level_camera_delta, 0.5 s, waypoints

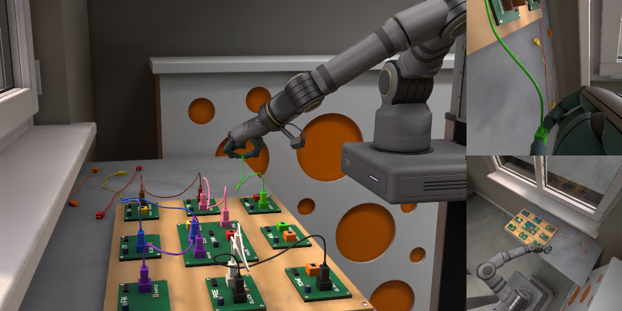R 15 254 1114, -10 79 60, -99 -6 -9, 4, tips 15 27 90, 16 48 92, 6 37 53. Base. Camera 1133, 0 22 98, 100 1 0

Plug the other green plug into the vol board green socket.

R506425476469530524496t501505498i500497499m500500500
